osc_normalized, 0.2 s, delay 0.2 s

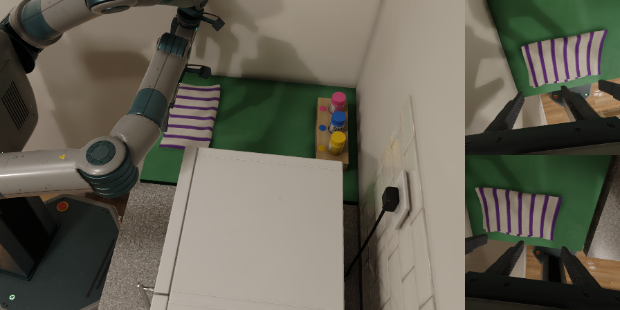R 455 220 1023, -18 3 -98, 12 -99 -6, 88. L 434 407 1023, -17 -7 -98, 12 -99 5, 88. Base. Camera 872 -596 2091, -15 56 -82, 96 28 1

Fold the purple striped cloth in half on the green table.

[0.002, 0.001, 0.000, 0.000, 0.000, 0.000, -0.38, 0.000, 0.000, 0.000, 0.000, 0.000, 0.000, -0.38, 0.000, 0.000, 0.000]
